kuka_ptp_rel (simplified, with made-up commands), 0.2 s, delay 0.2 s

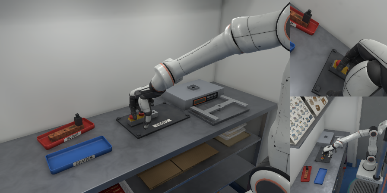R joints -13 -3 124 -13 19 6, 594 135 67, 9 2 -100, 98 15 9, 37, tips 22 24 176, 22 104 178, 9 62 105, -14 57 94, -30 56 84. Torso joints 368. Base. Camera -150 450 531, 83 -38 -40, -43 -90 -3

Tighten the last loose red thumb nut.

PTP_REL {A1 -0.62, A2 0.40, A3 -0.43, A4 -1.40, A5 0.14, A6 1.73}
GRIP(42.9)
SET_index({index_x -0.6, index_y 1.0, index_z -0.4})
